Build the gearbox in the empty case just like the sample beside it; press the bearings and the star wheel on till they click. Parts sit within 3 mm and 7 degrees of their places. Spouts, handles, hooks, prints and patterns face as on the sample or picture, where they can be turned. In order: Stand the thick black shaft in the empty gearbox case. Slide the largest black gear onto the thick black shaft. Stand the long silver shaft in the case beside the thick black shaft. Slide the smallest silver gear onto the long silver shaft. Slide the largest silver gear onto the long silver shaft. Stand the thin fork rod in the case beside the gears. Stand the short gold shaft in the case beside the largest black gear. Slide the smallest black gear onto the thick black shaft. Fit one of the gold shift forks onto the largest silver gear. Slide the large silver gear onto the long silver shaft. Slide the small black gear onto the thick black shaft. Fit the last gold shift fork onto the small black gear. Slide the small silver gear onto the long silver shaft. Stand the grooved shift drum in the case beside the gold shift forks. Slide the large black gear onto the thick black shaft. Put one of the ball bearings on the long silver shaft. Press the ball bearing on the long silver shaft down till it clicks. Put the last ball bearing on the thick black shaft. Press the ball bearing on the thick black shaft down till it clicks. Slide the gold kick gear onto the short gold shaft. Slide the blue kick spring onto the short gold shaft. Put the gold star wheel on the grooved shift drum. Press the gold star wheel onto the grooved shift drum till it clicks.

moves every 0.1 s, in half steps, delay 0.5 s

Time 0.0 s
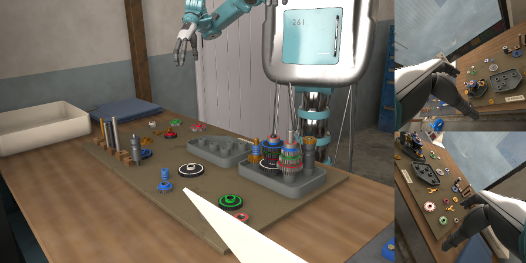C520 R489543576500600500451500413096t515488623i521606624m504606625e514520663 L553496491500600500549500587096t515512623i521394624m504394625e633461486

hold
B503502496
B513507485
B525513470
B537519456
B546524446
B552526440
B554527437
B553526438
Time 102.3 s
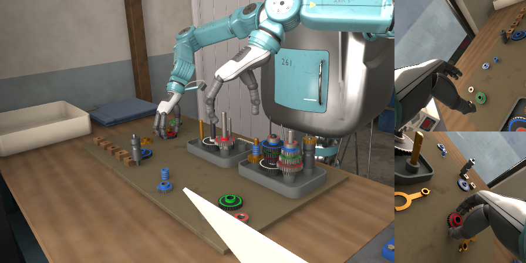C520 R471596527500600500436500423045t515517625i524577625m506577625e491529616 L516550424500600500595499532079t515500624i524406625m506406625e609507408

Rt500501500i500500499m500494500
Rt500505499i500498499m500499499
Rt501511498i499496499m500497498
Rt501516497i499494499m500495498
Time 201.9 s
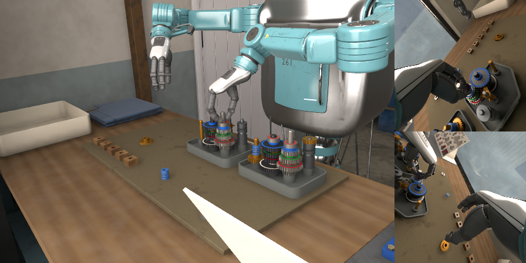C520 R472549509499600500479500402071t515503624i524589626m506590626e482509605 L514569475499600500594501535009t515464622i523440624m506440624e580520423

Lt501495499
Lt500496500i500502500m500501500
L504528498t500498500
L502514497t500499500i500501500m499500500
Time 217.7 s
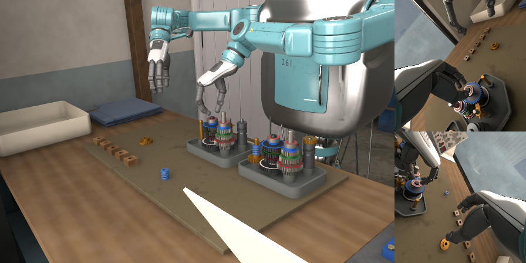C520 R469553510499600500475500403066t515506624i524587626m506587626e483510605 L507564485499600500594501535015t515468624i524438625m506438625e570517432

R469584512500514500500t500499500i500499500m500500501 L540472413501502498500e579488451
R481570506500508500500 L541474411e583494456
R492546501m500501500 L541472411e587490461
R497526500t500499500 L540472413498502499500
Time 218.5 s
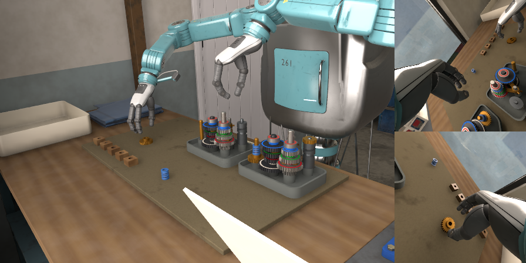C520 R452587516500600500451500413055t515512624i524582626m506582626e483521605 L519547457500600500594500533016t515469624i524438625m506438625e594508413

L509494477
hold
hold
hold
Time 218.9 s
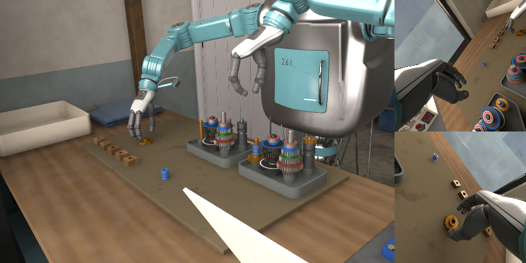C520 R451591516500600500450499413056t515511624i523582626m506582625e483523605 L528541439499600500595501531016t515469624i524438625m506438625e614507407

hold
R500516500t500505500i500495500m500495500 L500500500
R498532499
R500534500503500500500t500505500i500495500m500495500
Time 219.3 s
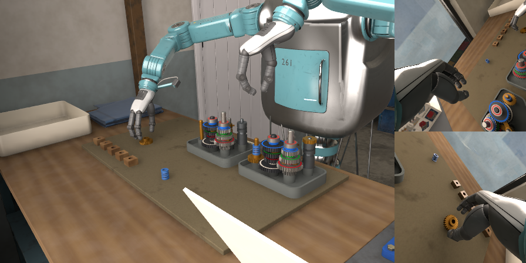C520 R451591516500600500450499413056t515511624i523582626m506582625e483523605 L530539434500600500595500531016t515469624i524438625m506438625e616507407

R500522500t500504500i500495500m500495500
R500512500500500500500t500504500i500495500m500495500
Rt500504500i500494500m500495500
Rt500504500i500494500m500495500
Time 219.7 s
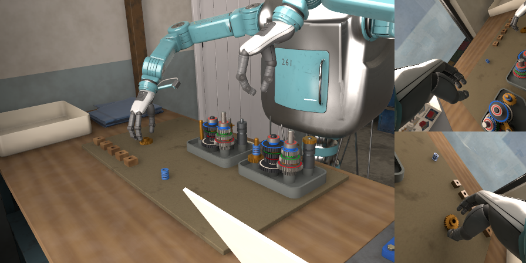C520 R451593516500600499450499413052t515513624i523580626m506580625e483523605 L530540434500600500595500531016t515469624i524438625m506438625e616507407

Rt500505500i500494500m500495500
Rt500505500i500494500m500495500
R502500501t500501500i500496500m500495500
Rt500506499i500496499m500498499
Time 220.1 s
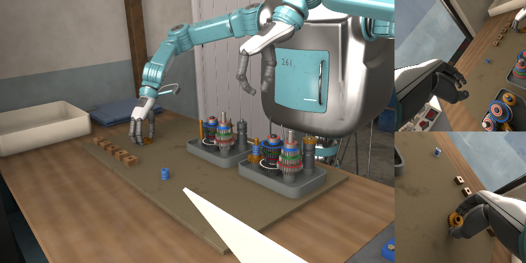C520 R451597516500600500450500413041t515518625i523574626m506574625e483525603 L530539434500600500595500531016t515469624i524438625m506438625e616507407

Rt501511498i500495498m500497498
hold
Ri499495499
R498500499t501511498i499494499m500495499
hold
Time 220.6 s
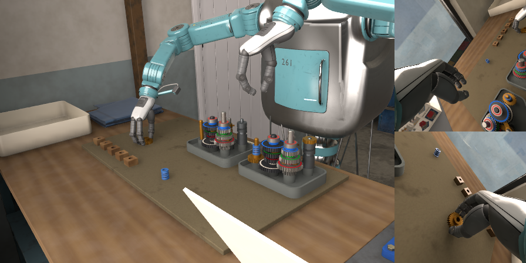C520 R451596516500600500450500413035t515519625i524570626m506569626e483525603 L530540434500600500595500532016t515469624i524438625m506438625e616507407

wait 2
R500488500
R503472500
R512450494500502500500
R526438487e498474506
R548436478500506500500t501513498i499493499
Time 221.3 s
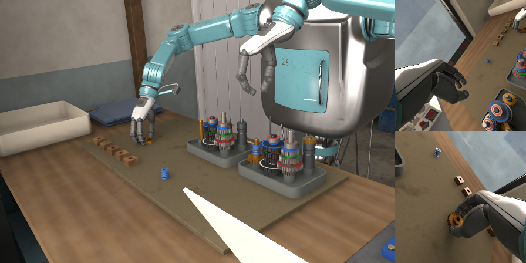C520 R451597516500600500450500413034t515520625i524569626m506568625e483525603 L530540434500600500595500531016t515469624i524438625m506438625e616507407

R568442470500508500500t501514497i499492498m500494498
R580452464500508500500t501515497
R585460460500508500500
R587464461500510500500
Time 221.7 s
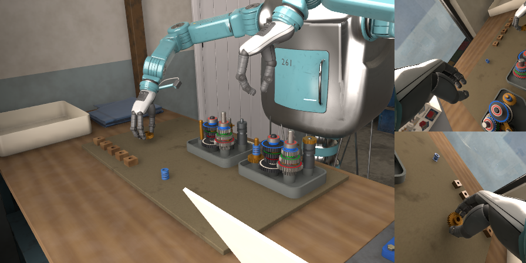C520 R453590516500600500450500414034t515520625i524569626m506569625e483523604 L530540434500600500595500531016t515469624i524438625m506438625e616507407

R587464461500510500500m500493498e484496450
R587466461501508498500e483494438
R587470461501508498500e484496430
R579478465500508500500
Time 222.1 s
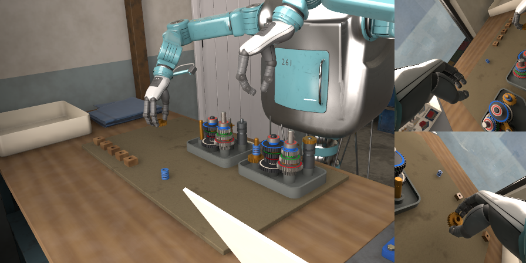C520 R467579509500600500445500416033t515521624i524569626m506569625e482520603 L530540434500600500595500532016t515469624i524438625m506438625e616507407

R568486470500508500500
R546502481
R521512491
R505514496
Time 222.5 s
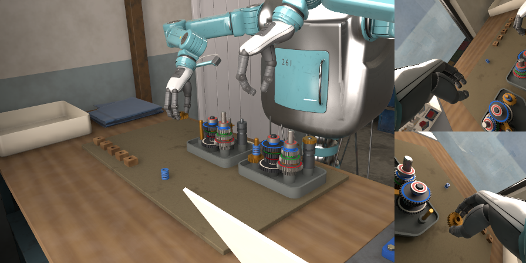C520 R485571501500600500440500420033t515521624i524569626m507568625e479520593 L530540434500600500595500532016t515469624i524438625m506438625e616507407

hold
hold
R500500500
hold
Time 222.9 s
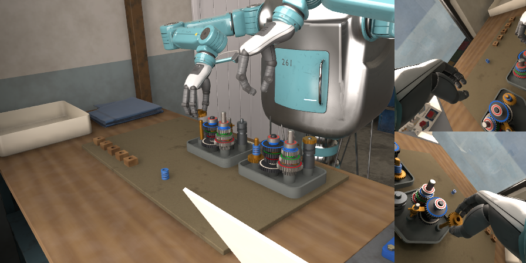C520 R497570496499600501436500423033t515521624i524569626m507568625e477521580 L530540434500600500595500532016t515469624i524438625m506438625e616507407

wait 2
R502502501
R500506503
R500508503
R500510500
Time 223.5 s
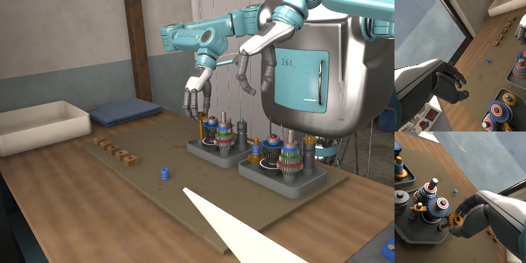C520 R497571496500600501436500423033t515521624i524569626m507568625e478522579 L530540434500600500595500531016t515469624i524438625m506438625e616507407

R500510500
R500510500t502515497
R500506500
hold
hold
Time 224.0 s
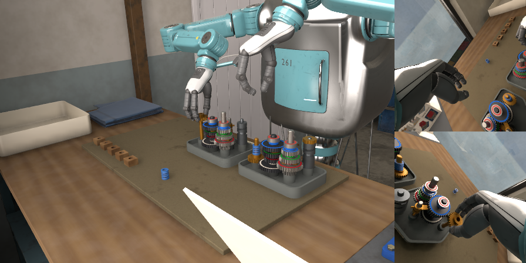C520 R498573496500600500437500423033t515521624i524569626m507568625e478522580 L530540434500600500595500532016t515469624i524438625m506438625e616507407

R500512500
R500528500
R502544501
R500550500e504518498
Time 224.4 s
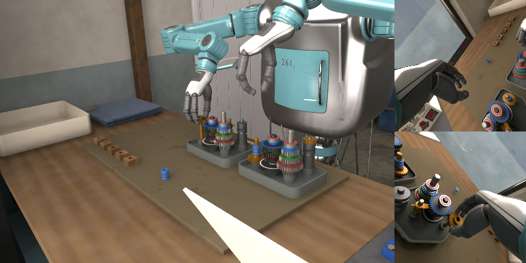C520 R498574496500600501436500423033t516521625i524569626m507568625e478524580 L530540434500600500595500532016t515469624i524438625m506438625e616507407

R500546500
R500536500
R500524500
R500514500
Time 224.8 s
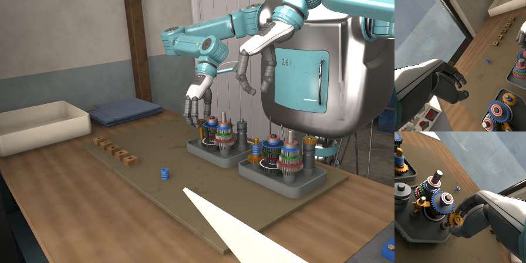C520 R498578496500600500436500423033t516521625i524569626m507568625e478525580 L530540434500600500595500532016t515469624i524438625m506438625e616507407

hold
hold
Rt501511498i499494499m500495498
Rt500504500i500498500m500498500
